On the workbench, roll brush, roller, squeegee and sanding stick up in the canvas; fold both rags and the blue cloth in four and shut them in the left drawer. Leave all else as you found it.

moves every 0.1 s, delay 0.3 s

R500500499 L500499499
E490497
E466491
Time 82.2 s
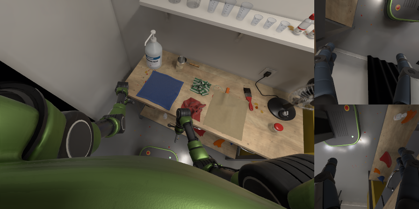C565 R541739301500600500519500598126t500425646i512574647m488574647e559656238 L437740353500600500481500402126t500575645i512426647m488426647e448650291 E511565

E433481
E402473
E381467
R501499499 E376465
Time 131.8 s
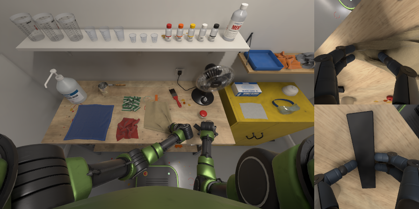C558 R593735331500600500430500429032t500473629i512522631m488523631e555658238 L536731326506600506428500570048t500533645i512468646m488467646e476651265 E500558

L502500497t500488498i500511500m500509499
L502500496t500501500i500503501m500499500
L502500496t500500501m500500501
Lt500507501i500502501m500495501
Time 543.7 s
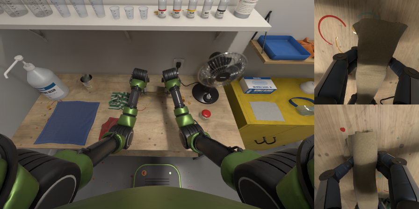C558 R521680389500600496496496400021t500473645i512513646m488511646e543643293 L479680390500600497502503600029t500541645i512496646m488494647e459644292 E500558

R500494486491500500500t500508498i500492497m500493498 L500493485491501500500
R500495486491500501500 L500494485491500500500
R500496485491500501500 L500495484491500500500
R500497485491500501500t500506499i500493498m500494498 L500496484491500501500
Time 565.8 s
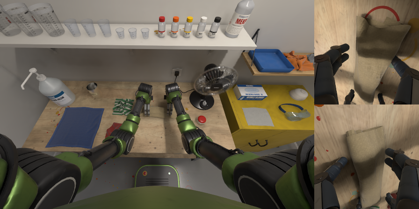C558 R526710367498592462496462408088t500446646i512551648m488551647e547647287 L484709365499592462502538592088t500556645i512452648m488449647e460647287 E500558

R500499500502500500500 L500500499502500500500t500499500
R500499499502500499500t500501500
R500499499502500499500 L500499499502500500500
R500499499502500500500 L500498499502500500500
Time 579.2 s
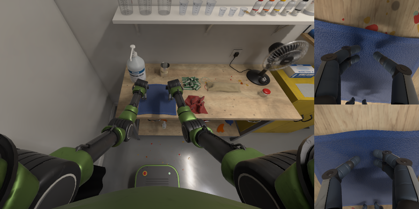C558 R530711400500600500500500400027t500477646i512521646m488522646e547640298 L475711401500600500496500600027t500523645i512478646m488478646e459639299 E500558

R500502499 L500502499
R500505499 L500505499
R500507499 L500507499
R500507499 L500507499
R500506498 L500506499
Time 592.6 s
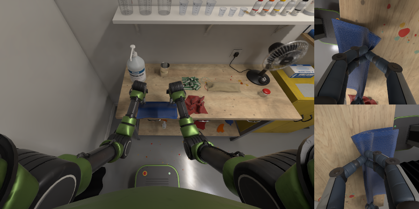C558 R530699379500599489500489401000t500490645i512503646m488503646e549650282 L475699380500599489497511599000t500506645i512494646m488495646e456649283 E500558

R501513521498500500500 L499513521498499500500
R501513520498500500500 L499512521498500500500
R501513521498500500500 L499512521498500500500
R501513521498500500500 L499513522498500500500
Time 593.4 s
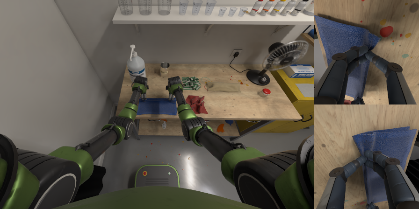C558 R530708394500599483500483401000t500490645i512503646m488503646e547639300 L475708395501599483497517599000t500506645i512494646m488495647e459638301 E500558

R500504509 L499503509
hold
R501500501
L499499499
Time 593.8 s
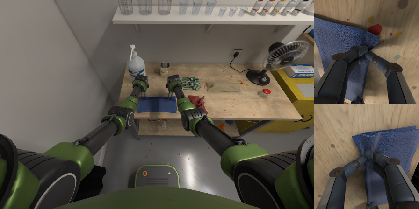C558 R530712400500598482500482402000t500490645i512504646m488503646e545631309 L475712401501598482497518598000t500506645i512494646m488495647e460629310 E500558

hold
hold
Rt500532479m500477486 Lt500470480i500525486m500524486
R501499499t500521487i500487492m500487492 L499499499t500481488i500514491m500514491
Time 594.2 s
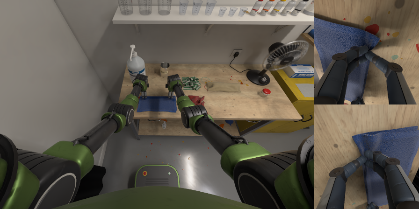C558 R530712401500598483500483402000t500490645i512504646m488503646e545629311 L475712402501598483497517598000t500506645i512494646m488495647e460627313 E500558

R500498499501500499500t500499497i500508499m500508499 L499498500501500500500t500504498i500494498m500494498
R500498499t500483500i500523500m500523500 Lt500521501i500480500m500479500
R500498499t500478502i500524501m500525501 L499498499502500500500t500525502i500477501m500477501
R500498499501500500500t500482502i500519501 L500498499i500482502m500482502
Rt500493500i500508500m500509500 L501497499t500508500i500492500m500493500
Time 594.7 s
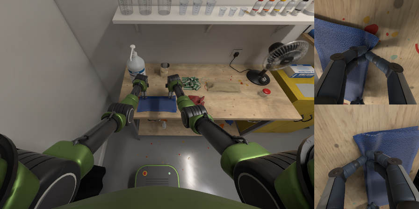C558 R530712402500599483500483401000t500490643i512508645m488506645e545628312 L475712403501599483497517599000t500507643i512492645m488492645e460626313 E500558

R500498499502500500500i500502500m500502500 L501497499501500500500t500501500i500498500
R500497499 L500497498
L500497498501500500500
R500496498 L500497498501500500500
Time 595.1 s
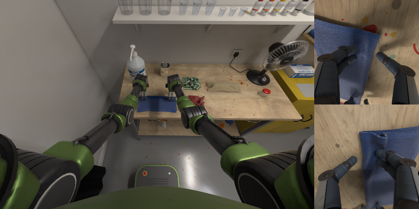C558 R530712402501599484500484401040t500471645i512528646m488528646e545629311 L475712403501599485497515599041t500530645i512472647m488472647e460627313 E500558

R500497498501500500500 L500497498
L500497498501500500500
hold
hold
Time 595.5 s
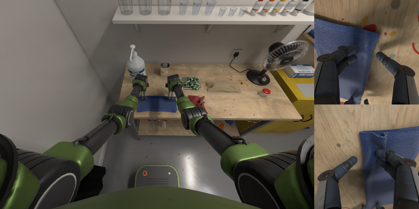C558 R530711402501599485500485401040t500471645i512528646m488528646e545630310 L475711403501599486497514599040t500529645i512472647m488472646e460628312 E500558

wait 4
L499498498
hold
hold
hold
R500493499 L500493499
R500487499501500500500 L500487499501500500500
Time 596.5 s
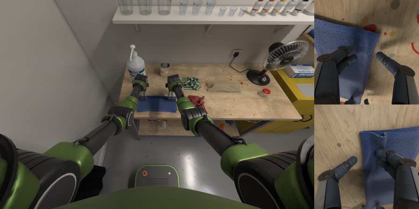C558 R530711402501599486500486401040t500471645i512528646m488528646e545631310 L475711403501599486497514599040t500529645i512472647m488472646e460629311 E500558

R500480499503500500500 L500480499503500500500
R500475497504500500500 L500476497504500500500
R500472494505500500500 L500473494505500500500
R500472491505500500500 L500472491505500500500
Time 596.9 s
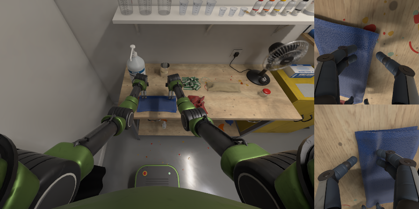C558 R530709402501599487500487401040t500471645i512528646m488528646e545631309 L475708403501599487497513599040t500529645i512472647m488472646e460630310 E500558

R500473488505500500500 L500472488505500500500
R500474487504500500500 L500473486504500500500
R500476484504500500500 L500476484504500501500
R500478482503500500500 L500478482503500501500
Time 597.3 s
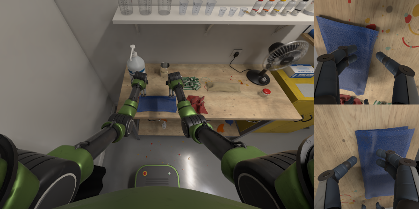C558 R530699401500600493500493400040t500471645i512528646m488528646e546637303 L475699402501600493497507600040t500529645i512472647m488472646e459636304 E500558

R500481481503500500500 L500482481503500500500
R501485482 L500485482502500500500
R501489485502500500500 L500489485502500500500
R500492489 L500492489
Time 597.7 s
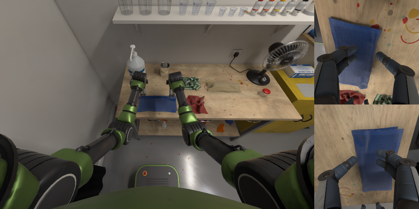C558 R530691396500600498500498400040t500471645i512528646m488528646e547642295 L475691397500600498496502600040t500529645i512472647m488472646e458642296 E500558

R500496493 L500496493
hold
hold
hold
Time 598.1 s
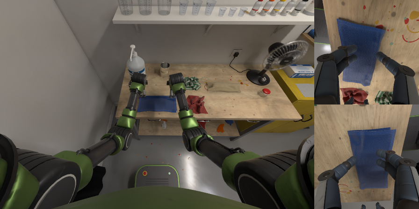C558 R530687391500600500500500400040t500471645i512528646m488528646e548646290 L475687392500600500496500600040t500529645i512472647m488472646e457645291 E500558

hold
B499500500
B492500500
B479500500
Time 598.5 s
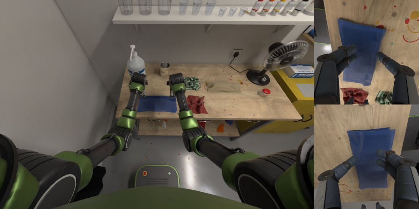C558 R530687391500600500500500400040t500471645i512528646m488528646e548646289 L475687392500600500496500600040t500529645i512472647m488472646e457645290 E500558

L500497496 B464500500
B452500500
B444500500
B442499500
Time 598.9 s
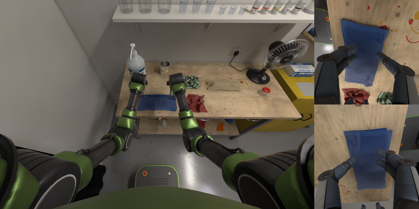C559 R530688389500600499500499400040t500471645i512528646m488528646e548646288 L475688390500600499496501600040t500529645i512472647m488472646e457645289 E500558

B444499500
R500502504 B451500500
B462500500
B476500500
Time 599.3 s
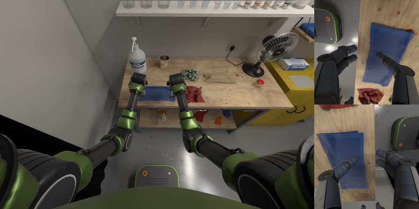C558 R530687391500600500500500400040t500471645i512528646m488528646e548647294 L475686392500600501497499600040t500529645i512472647m488472646e457646295 E500558

hold
hold
hold
hold
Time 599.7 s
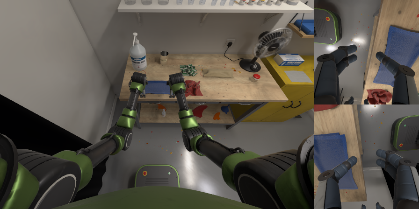C558 R530687393500600500500500400040t500471645i512528646m488528646e548646293 L475687393500600500496500600040t500529645i512472647m488472646e457645294 E500558

hold
L500496494
hold
hold
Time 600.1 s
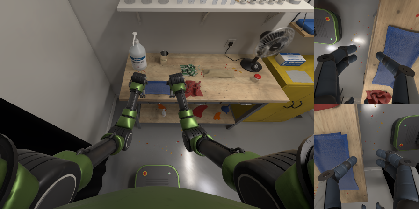C559 R530688390500600499500499400040t500471645i512528646m488528646e548646288 L475688391500600499496501600040t500529645i512472647m488472646e457645289 E500558

hold
hold
hold
hold
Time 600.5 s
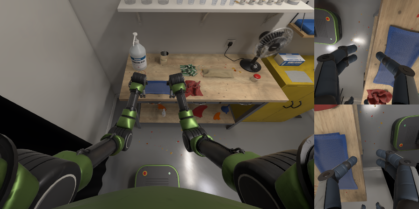C558 R530687391500600500500500400040t500471645i512528646m488528646e548646290 L475687392500600500496500600040t500529645i512472647m488472646e457646291 E500558

hold
R502497497500501500500 L501500496500497497500t500497500i500502500m500502500
R504496497 L503501495500493494500t500490497i500508498m500507498
R506494496501503500500 L504503493500488491500t500496499i500503499m500503499
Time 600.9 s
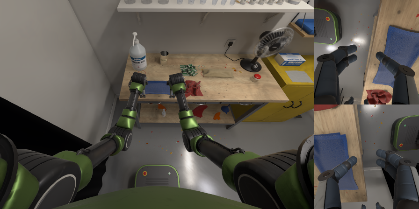C558 R530687391500600500500500400040t500471645i512528646m488528646e548646289 L475687392500600500496500600040t500529645i512472647m488472646e457645290 E500558

R508493495501503500500 L506504492501485488500t500502501i500500501m500500501
R509492493501504500500 L507505490501483487500i500498501
R509491493501504500500 L507505489501483486500t500503501m500498501
R509491493501504500500 L507505489501483486500
